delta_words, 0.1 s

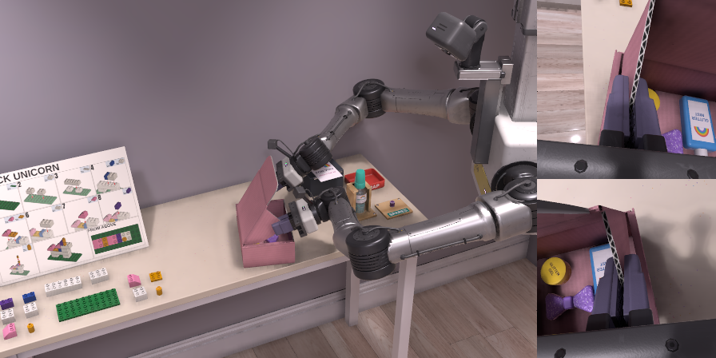R -42 1146 1705, -80 60 -6, -5 3 100, 2. L -20 1159 1529, -94 31 -14, -16 -3 99, 2. Base. Camera 1281, -2 55 84, 100 4 0

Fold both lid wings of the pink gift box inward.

R right 5 down 10 away 2 ccw 2 tipleft 6 close 2 L right 5 down 11 near 2 tipnear 2 cw 2 tipleft 6 close 1 B500500500
